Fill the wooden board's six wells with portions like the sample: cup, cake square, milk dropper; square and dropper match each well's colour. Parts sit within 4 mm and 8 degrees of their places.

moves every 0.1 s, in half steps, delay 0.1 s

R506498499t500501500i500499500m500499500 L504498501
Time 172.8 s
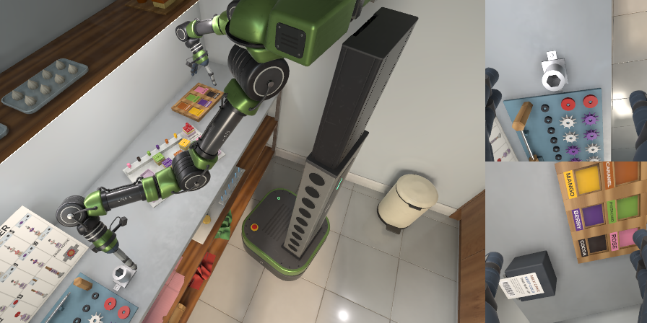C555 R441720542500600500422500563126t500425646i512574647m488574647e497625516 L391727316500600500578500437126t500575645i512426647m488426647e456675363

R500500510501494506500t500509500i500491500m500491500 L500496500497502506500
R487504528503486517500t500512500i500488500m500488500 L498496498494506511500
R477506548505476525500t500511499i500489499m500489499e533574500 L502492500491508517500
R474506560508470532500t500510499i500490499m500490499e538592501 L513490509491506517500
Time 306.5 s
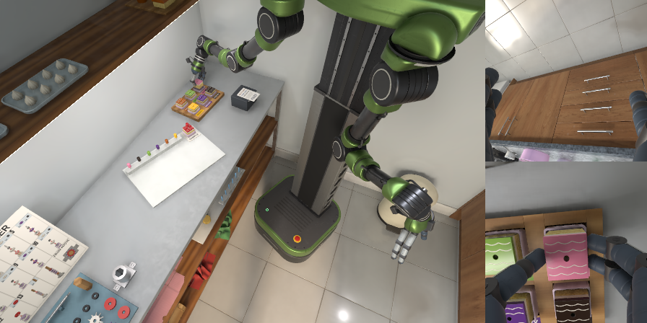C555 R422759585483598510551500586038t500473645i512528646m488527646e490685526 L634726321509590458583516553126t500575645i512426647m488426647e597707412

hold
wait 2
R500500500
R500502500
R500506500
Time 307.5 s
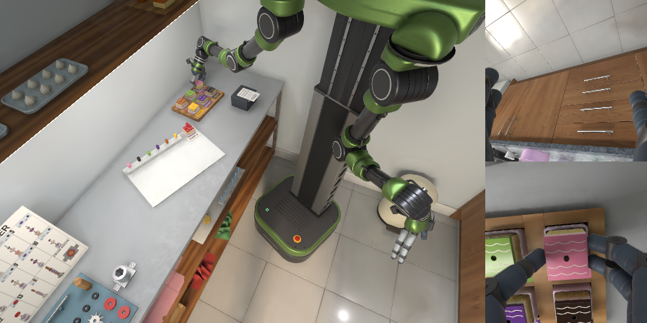C555 R422761584483598510551500586038t500473645i512528646m488527646e490684526 L634726321509590458583516553126t500575645i512426647m488426647e597707412

R502510500
R502510498
R502510498
R502510498
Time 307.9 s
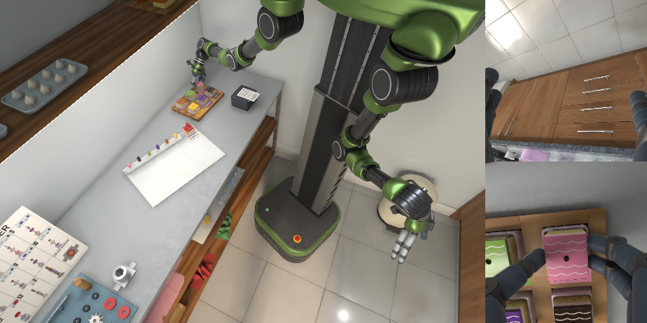C555 R422763585483598510551500586038t500473645i512528646m488527646e490683527 L634726321509590458583516553126t500575645i512426647m488426647e597707412

R500510498
R502508498t500501500i500499500m500499500
Rt500499500i500499500m500499500
Rt500498500i500502500m500502500
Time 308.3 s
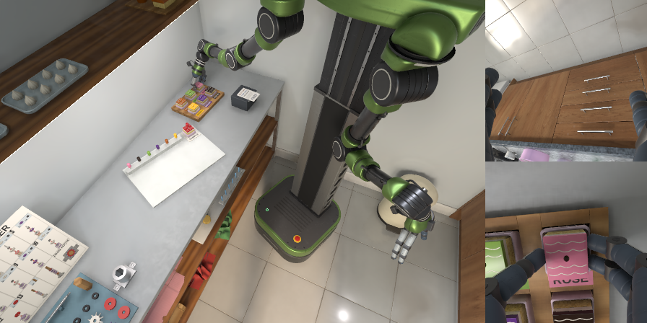C555 R422765584483598510551500586038t500473645i512528646m488527646e489683528 L634726321509590458583516553126t500575645i512426647m488426647e597707412

Rt500497500i500503500m500503500
Rt500496500i500505500m500505500
Rt500495500i500505500m500505500
Rt500495500m500504500
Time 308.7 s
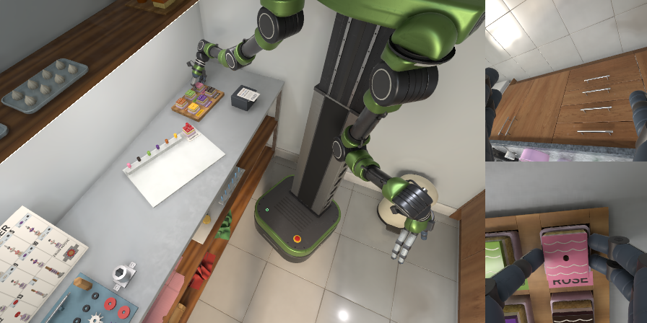C555 R422765584483598510551500586044t500469645i512531646m488530646e489682528 L634726321509590458583516553126t500575645i512426647m488426647e597707412

hold
hold
hold
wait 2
R500478498
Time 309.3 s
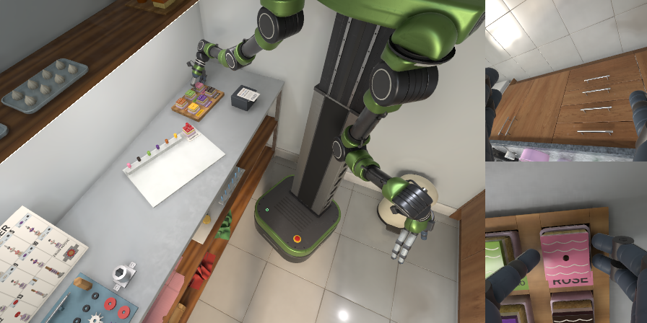C555 R422765584483598510551500586052t500465645i512534646m488534646e489682528 L634726321509590458583516553126t500575645i512426647m488426647e597707412

R500456492t500504500i500496500m500496500
R494434468500502500500t500512500i500488500m500488500
R490430437500504498500
R483438405499508496500t500512500i500489500m500489500
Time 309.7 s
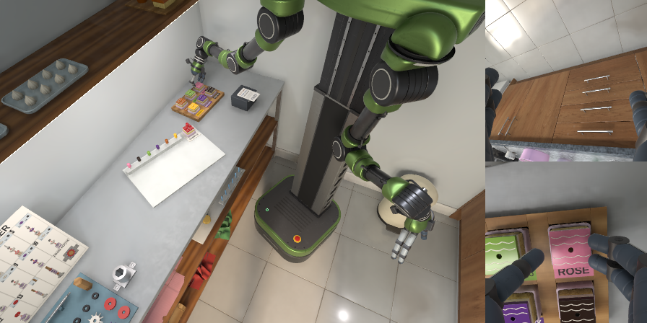C555 R421758582483598510551500586039t500472645i512527646m488527647e491686525 L634725321509590458583516553126t500575645i512426647m488426647e597707412

R481452384497512495500t500503500i500498500m500498500
R478468372495518495500t500502500i500498500m500498500
R476478369495520493500t500501500m500499500
R474486367493522493500t500503499i500498499m500497499
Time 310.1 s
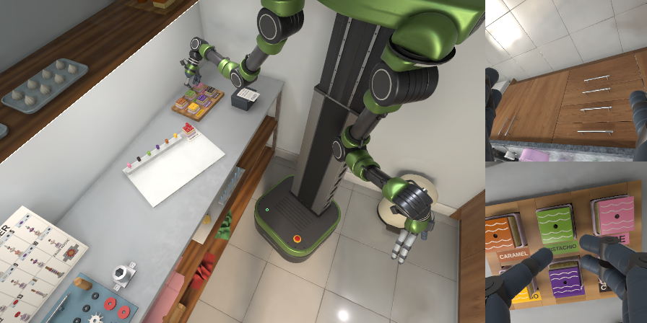C555 R418750563486599510558500582026t500478645i512521646m488522647e495696511 L634726321509590458583516553126t500575645i512426647m488426647e597707412

R474490367493522493500t500501500i500500501m500499500
R476494367493522495500t500502500i500498500m500498500
R476496367493520495500t500501501
R476496367493520495500t500502500
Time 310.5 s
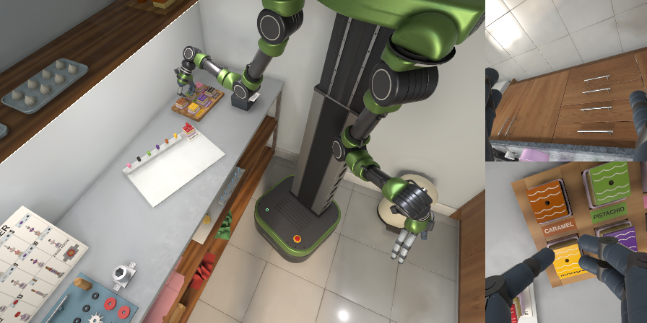C555 R413749540492599508568499573023t500480645i512520646m488520646e498701498 L634726321509590458583516553126t500575645i512426647m488426647e597707412

R476498369493520495500t500500501i500499500
R476498367493522495500t500499500
R476498369493522495500t500499500
R476498369493522497500
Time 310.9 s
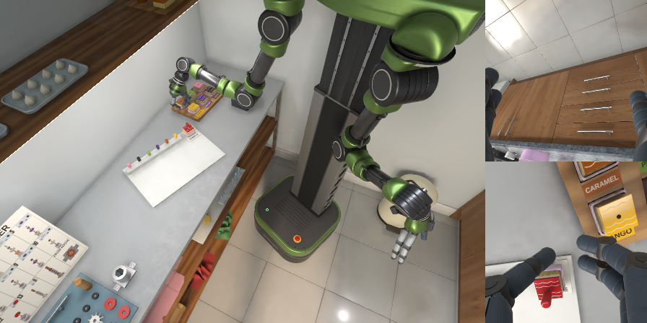C555 R409749517497600505577499564021t500480646i512519646m488519646e501704489 L634726321509590458583516553126t500575645i512426647m488426647e597707412

R478502370493520497500
R479508376493516497500
R479514384494514497500
R482524401
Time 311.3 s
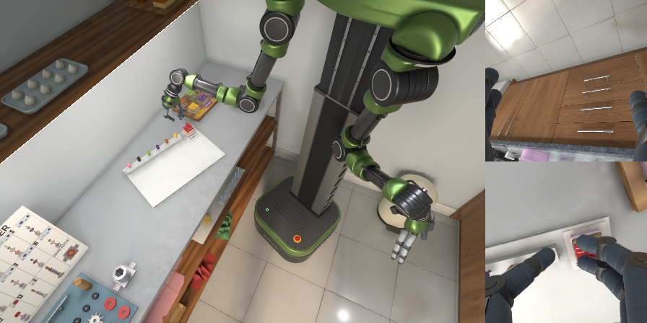C555 R405749495500600501583500555022t500480646i512519646m488519646e502705482 L634726321509590458583516553126t500575645i512426647m488426647e597707412

R487532420498506500500
R494536448
R497534471
R500522488498500502500
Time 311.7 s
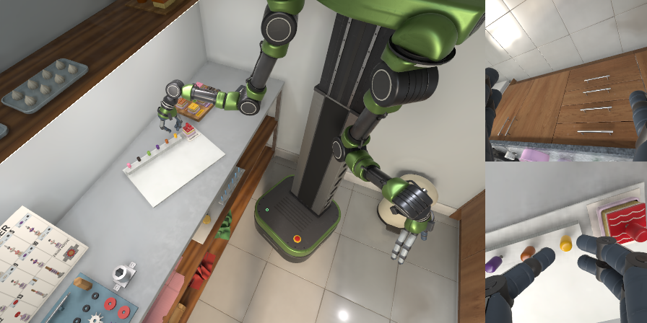C555 R402755482501600501585499552022t500480646i512519646m488519646e502706479 L634726321509590458583516553126t500575645i512426647m488426647e597707412

R501510496
hold
hold
hold
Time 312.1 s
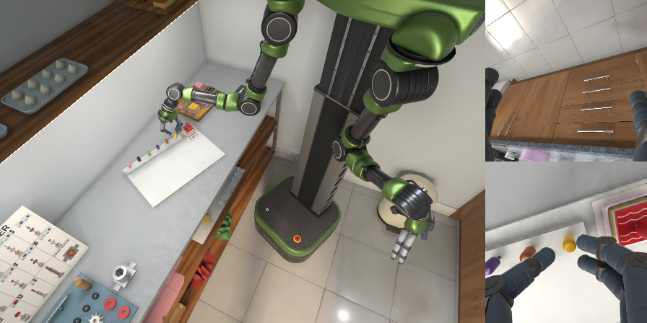C555 R402757481500600500585500552022t500480646i512519646m488519646e502706478 L634726321509590458583516553126t500575645i512426647m488426647e597707412

hold
hold
R502498502
R504498503
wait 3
R502508500
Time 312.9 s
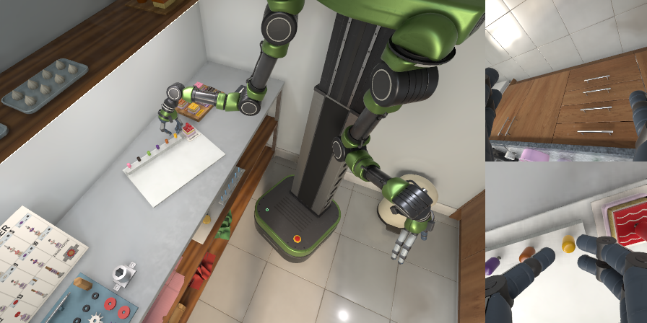C555 R402757482500600500585500552022t500480646i512519646m488519646e503706479 L634726321509590458583516553126t500575645i512426647m488426647e597707412

R504520499
R504530499
R504532499t500504500i500497500m500497500
R502528500t500505500i500496500m500496500
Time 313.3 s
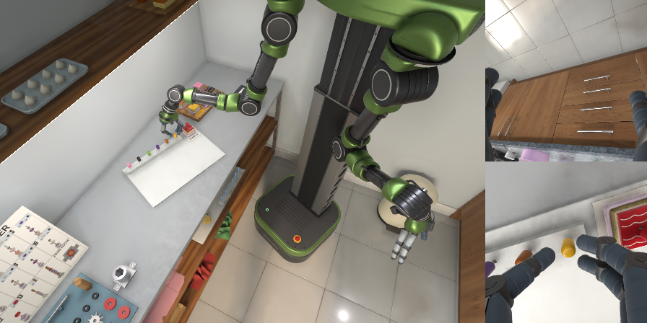C555 R403761481500600500585500552021t500480646i512519646m488519646e503706478 L634726321509590458583516553126t500575645i512426647m488426647e597707412

R502520500t500505500i500496500m500496500
R502512500t500505500i500496500m500496500
Rt500505500i500496500m500496500
Rt500505500i500496500m500496500
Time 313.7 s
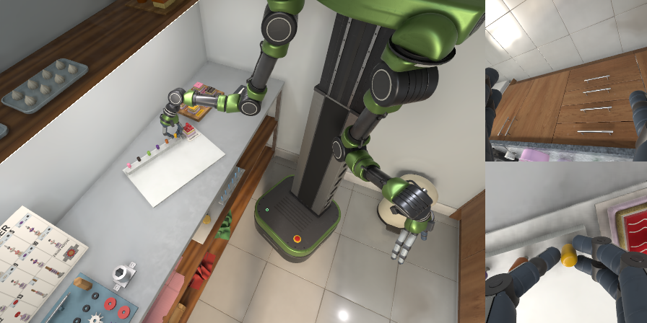C555 R402765481500600500585500552010t500486646i512514646m488514646e503706478 L634726321509590458583516553126t500575645i512426647m488426647e597707412

Rt500501500i500496500m500501500
Rt500501500i500499500m500499500
R502494502t500505498i500498499m500496499
R502478502t500505498i500499499m500496499
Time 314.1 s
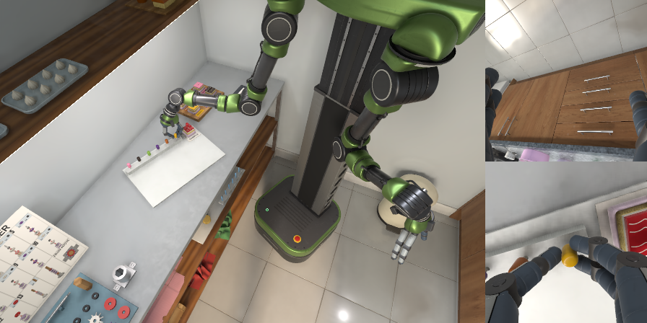C555 R403765481500600500585500552008t500488646i512512647m488514647e503706478 L634726321509590458583516553126t500575645i512426647m488426647e597707412

R503454505i500498499
R506428520i500497499
R513412541
R523420572502500498500
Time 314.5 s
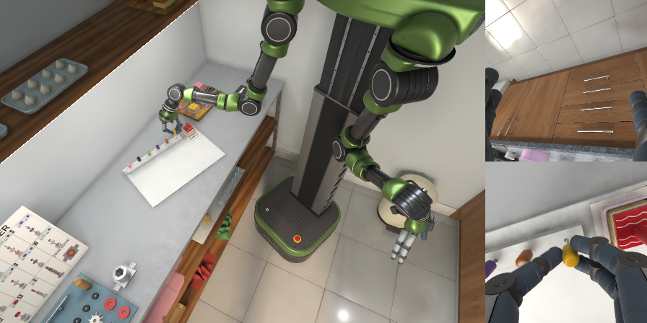C555 R403757483500600500585500552007t500489645i512512647m488513647e503706479 L634726321509590458583516553126t500575645i512426647m488426647e597707412

R530438599
R536462619m500496499
R539476628
R540488630502500498500
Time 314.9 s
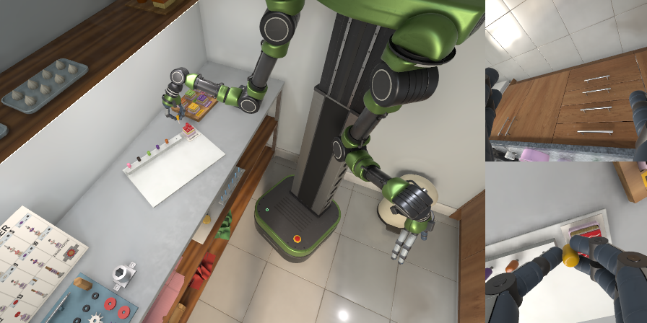C555 R408747500500600500585500552007t500489645i512512647m488513647e503706482 L634726321509590458583516553126t500575645i512426647m488426647e597707412

R540496630m500495498
R540500624
R537502617
R532504602502500500500
